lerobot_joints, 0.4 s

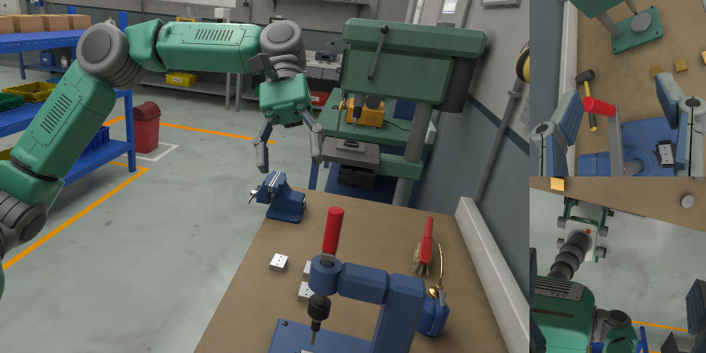R joints 167 7 28 62 -13 -109 22, 425 -207 532, 0 0 -100, 0 -100 0, 116. L joints 158 26 17 70 21 -74 83, 560 261 483, 24 -77 -59, -94 -4 -33, 65. Torso joints 295. Base. Camera 628 -248 683, -18 90 -41, 97 23 8
{"right_j1.pos": 166.6, "right_j2.pos": 6.8, "right_j3.pos": 27.7, "right_j4.pos": 61.8, "right_j5.pos": -12.8, "right_j6.pos": -108.7, "right_j7.pos": 21.7, "right_grip.pos": 100, "left_j1.pos": 158.4, "left_j2.pos": 26.2, "left_j3.pos": 16.9, "left_j4.pos": 69.7, "left_j5.pos": 20.6, "left_j6.pos": -74.2, "left_j7.pos": 82.7, "left_grip.pos": 56, "t1.pos": 294.8, "forward.pos": 0.0, "left.pos": 0.0, "turn_left.pos": 0.0}

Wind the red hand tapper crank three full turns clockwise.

{"right_j1.pos": 166.5, "right_j2.pos": 6.8, "right_j3.pos": 27.7, "right_j4.pos": 61.8, "right_j5.pos": -12.9, "right_j6.pos": -108.7, "right_j7.pos": 21.7, "right_grip.pos": 100, "left_j1.pos": 160.1, "left_j2.pos": 28.8, "left_j3.pos": 14.1, "left_j4.pos": 84.3, "left_j5.pos": 32.4, "left_j6.pos": -47.4, "left_j7.pos": 92.9, "left_grip.pos": 56, "t1.pos": 294.8, "forward.pos": -0.1, "left.pos": 0.0, "turn_left.pos": 0.0}
